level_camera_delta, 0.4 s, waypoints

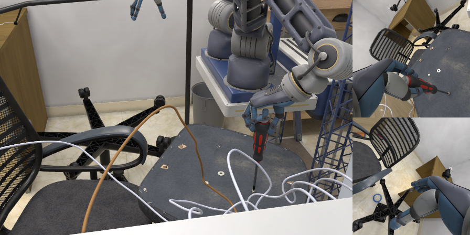R -89 337 1220, 0 100 0, -98 0 -18, 81, tips 13 -10 103, 18 89 104, 3 90 105, -11 90 102. L 193 436 691, -4 100 1, 92 4 -40, 21, tips 10 -20 104, 19 -51 105, 5 -55 105, -8 -37 47. Camera 1289, 0 51 86, 100 -1 0

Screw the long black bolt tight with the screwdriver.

R500500500500500500500 L498500498499392500485t503478493i499504499m499516492r500500500
